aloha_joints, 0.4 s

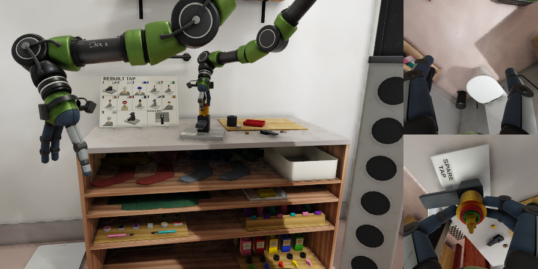R joints 4 35 47 36 -100 64, 634 -194 126, 0 0 -100, 38 -92 0, 40, tips 0 -29 129, 12 28 130, -12 29 130. L joints 41 32 52 -27 -114 -45, 443 593 128, 0 0 -100, -100 0 0, 126, tips 0 75 145, 12 -74 147, -12 -74 147. Torso joints 782. Base. Camera -142 906 344, 56 -79 -24, -81 -58 1
[0.713, 0.563, 0.905, -0.476, -1.987, -0.791, 1.00, 0.000, 0.075, 0.145, 0.012, -0.074, 0.147, -0.012, -0.074, 0.147, 0.070, 0.607, 0.821, 0.625, -1.744, 1.121, 0.32, 0.000, -0.029, 0.129, 0.012, 0.028, 0.130, -0.012, 0.029, 0.130, 0.782, 0.000, 0.000, 0.000]

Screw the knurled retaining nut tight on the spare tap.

[0.713, 0.563, 0.903, -0.476, -1.986, -0.791, 1.00, 0.000, 0.075, 0.145, 0.012, -0.074, 0.147, -0.012, -0.074, 0.147, 0.074, 0.391, 1.172, 0.664, -1.317, 1.867, 0.19, 0.000, -0.021, 0.125, 0.012, 0.021, 0.129, -0.012, 0.021, 0.128, 0.782, 0.000, 0.000, 0.000]
